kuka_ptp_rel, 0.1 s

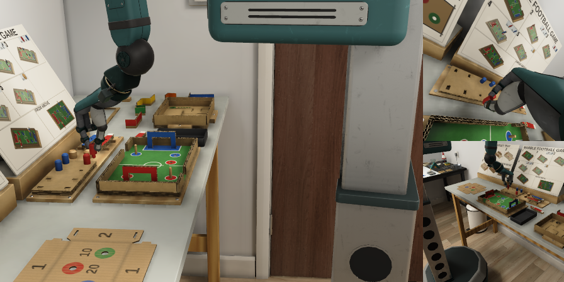R joints 14 67 120 -47 0, 494 -95 88, 5 -1 -100, 97 -25 5, 3, tips 15 35 125, 16 60 126, 7 45 63. Torso joints 844. Base. Camera -64 850 463, 27 -90 -33, -96 -28 -2

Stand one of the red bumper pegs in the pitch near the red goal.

PTP_REL {A1 0.65, A2 0.90, A3 2.86, A4 -3.85, A5 -0.09}
GRIP(0.0)
